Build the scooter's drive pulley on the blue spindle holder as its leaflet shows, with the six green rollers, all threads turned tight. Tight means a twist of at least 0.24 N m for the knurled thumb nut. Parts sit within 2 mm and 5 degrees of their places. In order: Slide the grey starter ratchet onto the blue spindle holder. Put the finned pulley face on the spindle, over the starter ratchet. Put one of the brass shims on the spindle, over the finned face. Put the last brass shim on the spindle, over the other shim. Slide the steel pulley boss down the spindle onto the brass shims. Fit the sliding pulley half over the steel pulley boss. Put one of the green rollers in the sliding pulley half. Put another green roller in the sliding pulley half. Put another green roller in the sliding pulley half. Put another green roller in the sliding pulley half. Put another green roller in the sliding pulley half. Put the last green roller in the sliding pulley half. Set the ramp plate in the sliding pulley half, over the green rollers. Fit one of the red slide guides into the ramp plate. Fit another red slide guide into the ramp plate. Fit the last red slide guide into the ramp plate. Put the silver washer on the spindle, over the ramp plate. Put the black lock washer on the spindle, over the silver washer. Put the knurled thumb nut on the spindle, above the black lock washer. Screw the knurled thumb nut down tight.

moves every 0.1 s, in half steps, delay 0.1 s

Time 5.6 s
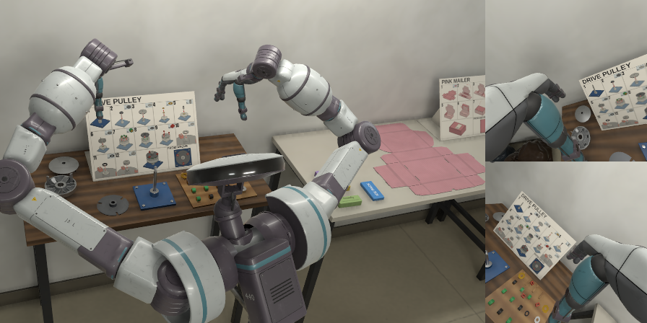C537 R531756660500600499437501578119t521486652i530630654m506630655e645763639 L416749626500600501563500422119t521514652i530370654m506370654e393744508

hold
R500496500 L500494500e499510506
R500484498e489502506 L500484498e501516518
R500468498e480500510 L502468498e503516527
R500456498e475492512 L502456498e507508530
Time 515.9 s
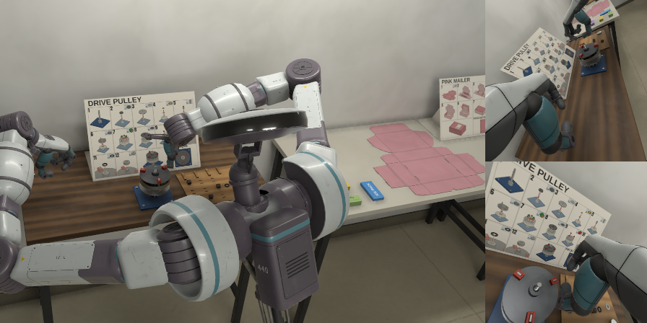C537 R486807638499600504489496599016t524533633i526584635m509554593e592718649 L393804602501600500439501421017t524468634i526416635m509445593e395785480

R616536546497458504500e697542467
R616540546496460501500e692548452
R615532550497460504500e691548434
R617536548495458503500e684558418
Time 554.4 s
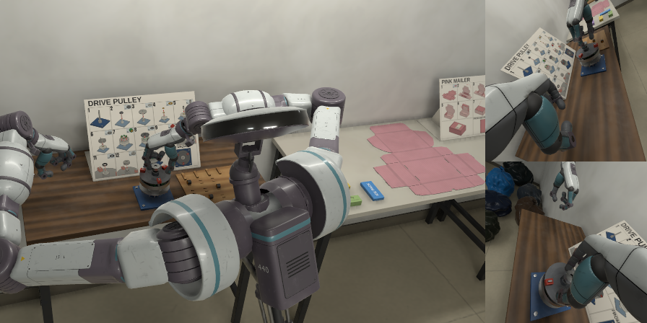C537 R474806626500600499401500515029t521526653i522595655m509554592e613740648 L393804601501600500439501421017t525468634i526416635m509445593e396784479

R530500538500494500500i499497499
R539500521500494500500i499495500
R542500504500492500500i500492500
R536500482500490500500i500491499
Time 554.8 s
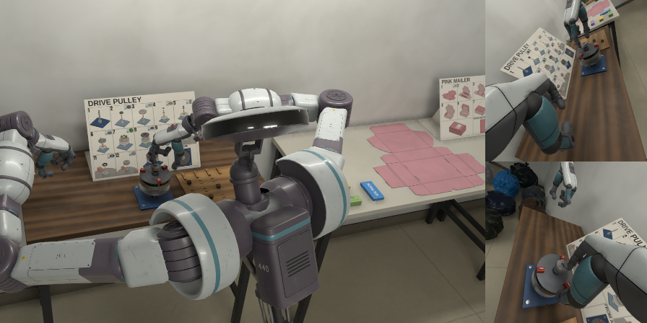C537 R480806631499600499401499511030t521526653i521598655m509554592e618740647 L393804602500600500439501421017t525468634i526416635m509445593e396784480

R529502467498490500500i501489499e521496494
R513502454498490500500i501490499
R495502452500488500500
R474500463500488498500i499501500
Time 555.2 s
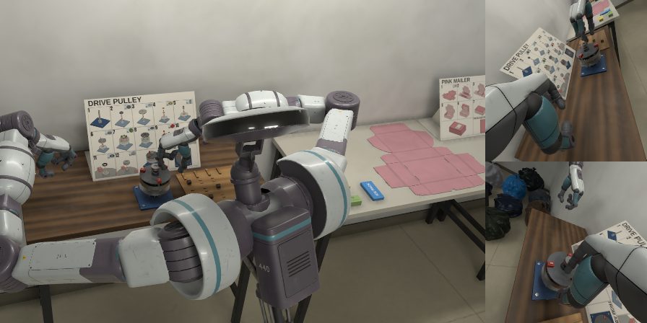C537 R484806624499600499400499505024t521525653i523585654m509554592e623740646 L393804601500600500439500421017t525468634i526416635m509445593e396784480

R465502479500490498500i499503500
R462502499500492500500i499504500
R465500516500492500500i499504500
R474498530498490500500i499505501
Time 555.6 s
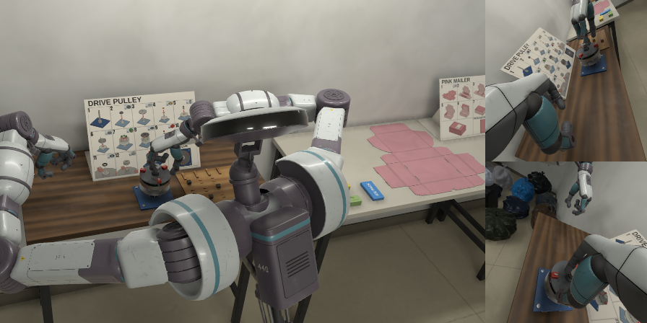C537 R478806622500600499400499499024t521526653i523586654m509554592e616740648 L393804601500600500439501421017t525468634i526416635m509445593e396784479

R482500541500492500500i499506501e491496502
R497502548500492500500i498503501e506496499
R510502547500494500500i499499500e517498497
R525502539500492500500i499497500e527500495
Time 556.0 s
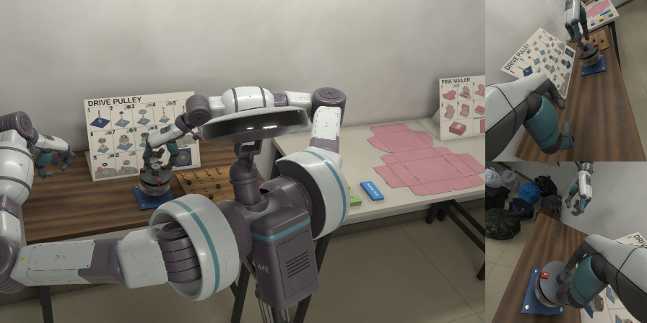C537 R475806629500600498400500492029t521526653i522596655m509554592e613740648 L393804601501600500439501421017t525468634i526416635m509445593e396784479

R538502523500492500500i500494499
R542502504500492500500i500493499
R541500485500492500500i501491499
R531500467500490500500i501491499
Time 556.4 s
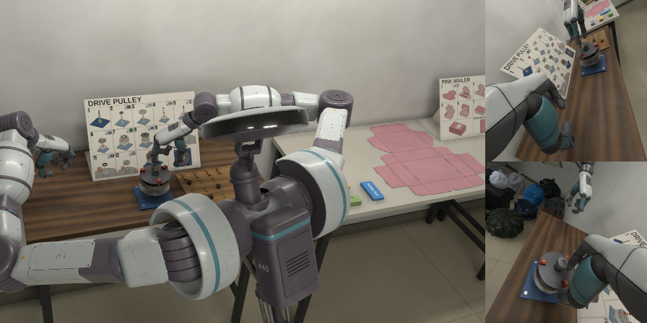C537 R481806634499600499401499487029t521526653i521595655m509554592e619740647 L393804602500600500439501421017t525468634i526416635m509445593e396784480

R519502453498488498500i501492499
R499502453500488498500
R481502462500490498500i499502500
R468502478498490500500i499504500e462496509
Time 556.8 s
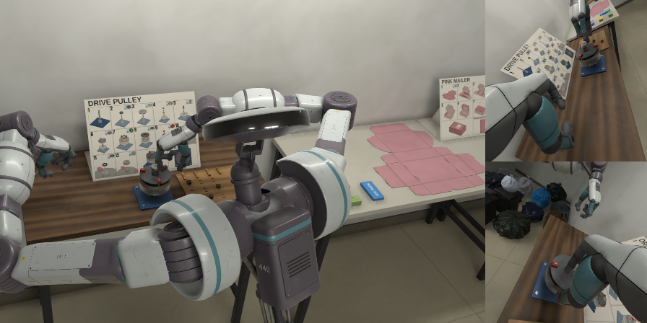C537 R483806626500600499402499481024t521525653i523585654m509554592e621741646 L393804601500600500439501421017t525468634i526416635m509445593e396784479

R460502495498490500500i499505501
R463502513500490500500i499504501
R471500527500492500500i499505501
R482500529500494500500i499504500
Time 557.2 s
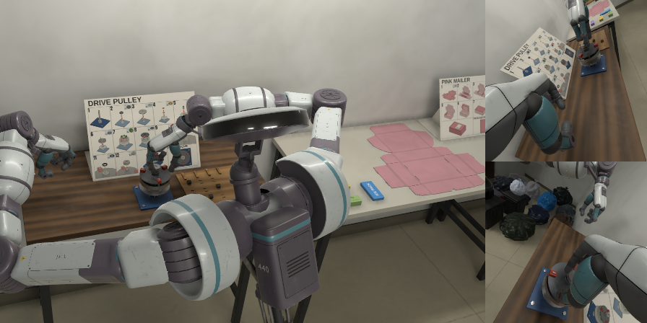C537 R476806625500600498404500473026t521526653i523589655m509554592e613740648 L393804601500600500439501421017t525468634i526416635m509445593e396784480

R492502521i499501500
hold
Ri499497500
hold
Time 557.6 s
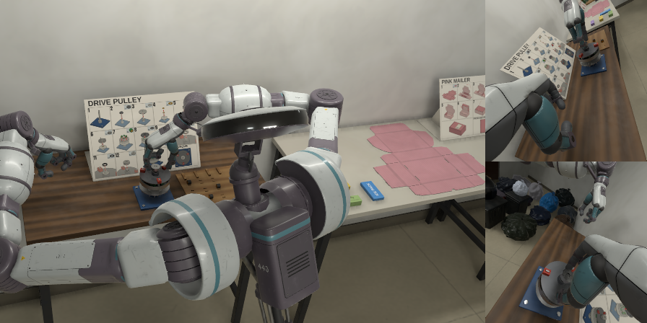C537 R474806628500600498404500471028t521526653i522595655m509554592e611741649 L393804602500600500439501421017t525468634i526416635m509445593e396784480

R501500506i500495499
R501500518500500500500i500494499
R504498533500498500500i500493499
R513498539500496500500
